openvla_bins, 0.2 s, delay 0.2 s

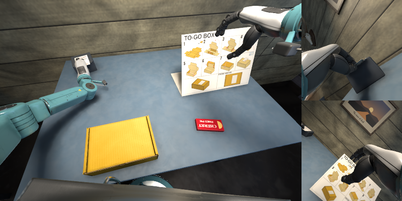R 229 -174 364, -16 20 97, -32 -94 14, 65, tips 15 7 124, 21 87 125, 4 87 126. L -393 -207 699, -41 -33 85, 24 86 45, 0, tips 15 -41 123, 21 -54 125, 5 -55 125. Base. Head 4 54. Camera 1324, 0 -59 -81

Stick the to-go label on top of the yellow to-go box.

128 128 128 128 128 128 173 128 128 128 128 128 128 128 128 128 130 126 119 128 128 128 0 128 128 128 128 128 128 128 128 128 128 128 128 128 128
